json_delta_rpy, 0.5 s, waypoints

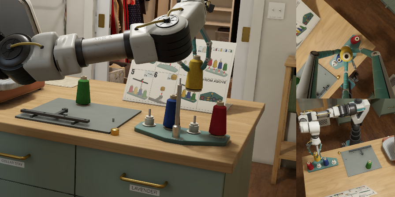R 483 -564 1136, 15 -17 -97, -98 -18 -12, 40, tips 0 -25 199, 24 14 199, -22 14 199. Base. Camera -1027 -906 1414, 92 30 -25, 32 -94 6

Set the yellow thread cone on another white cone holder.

{"arm": {"position": {"x": -3.6, "y": -12.8, "z": -75.5}, "rotation": {"roll": -0.3, "pitch": 0.4, "yaw": -1.5}, "grip": 0.14, "thumb": {"thumb_x": 1.0, "thumb_y": 9.0, "thumb_z": -2.0}, "index": {"index_x": -16.0, "index_y": -8.0, "index_z": -5.0}, "middle": {"middle_x": 13.0, "middle_y": -8.0, "middle_z": -4.0}}, "base": {"forward": 0.0, "left": -0.1, "turn_left": 0.0}}
